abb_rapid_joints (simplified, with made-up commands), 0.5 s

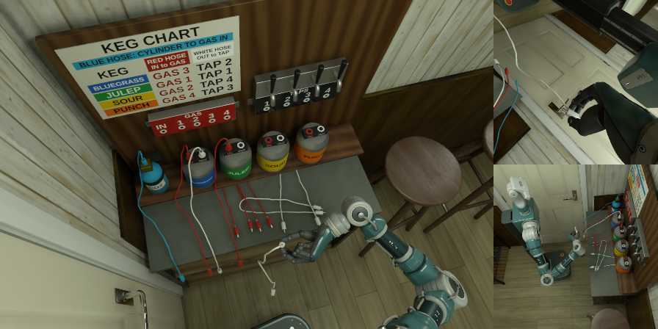R joints 5 51 -5 122 -62 80 19, 379 -97 1089, 47 85 -23, -86 39 -32, 10, tips 15 34 124, 24 58 125, 7 58 125, -10 43 56, -22 42 51. Torso joints 794. Base. Camera 237 80 2057, 39 -16 -91, -39 -92 0
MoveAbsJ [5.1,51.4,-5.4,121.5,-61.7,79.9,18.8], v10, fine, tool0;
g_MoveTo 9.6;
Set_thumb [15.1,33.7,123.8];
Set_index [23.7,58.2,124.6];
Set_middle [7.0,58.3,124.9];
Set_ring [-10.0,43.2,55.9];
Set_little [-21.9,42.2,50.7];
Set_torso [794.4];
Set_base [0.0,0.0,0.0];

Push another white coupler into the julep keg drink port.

MoveAbsJ [5.1,51.4,-5.4,121.6,-61.7,79.9,18.8], v10, fine, tool0;
g_MoveTo 0.0;
Set_thumb [17.5,58.0,113.9];
Set_index [20.9,46.6,120.1];
Set_middle [5.1,43.7,117.1];
Set_ring [-10.1,43.4,55.8];
Set_little [-21.5,42.2,50.5];
